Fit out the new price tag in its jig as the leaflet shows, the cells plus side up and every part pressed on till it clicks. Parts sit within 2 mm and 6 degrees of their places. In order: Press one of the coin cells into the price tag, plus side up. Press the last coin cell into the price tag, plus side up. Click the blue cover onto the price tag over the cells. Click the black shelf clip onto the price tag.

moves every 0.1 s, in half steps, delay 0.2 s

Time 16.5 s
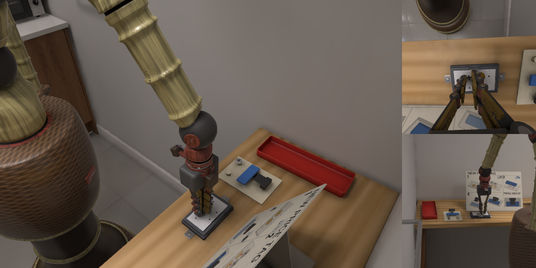C540 R497669373500600500567500574012e442512392

R498508501
R499510498
R497510499
R497512499
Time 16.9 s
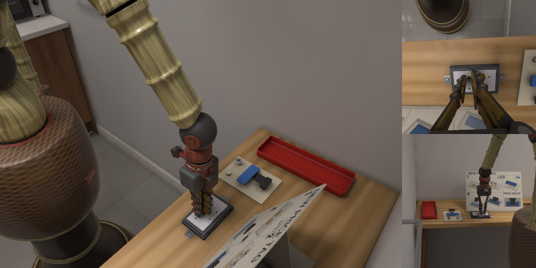C540 R497670373500600500567500574012e443513392

hold
hold
R497502499
R498488501500498500522
R504456509499490498500
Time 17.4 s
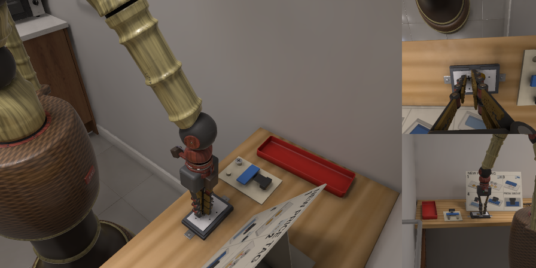C540 R497670373499600500567500574012e443513391

R511426523499482498500
R526426549499472498500
R538452573500464500500
R551478586501460502500
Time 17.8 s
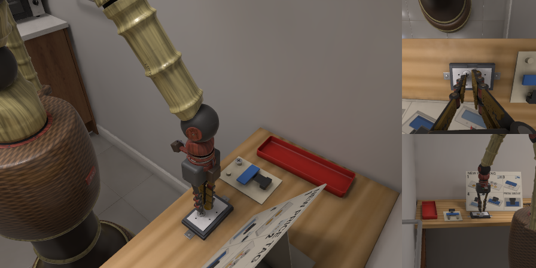C540 R499661376500600500560500580019e439506396

R556492588501462502500
R554496589502462499500
R550496589502462499500
R549494587502460499500
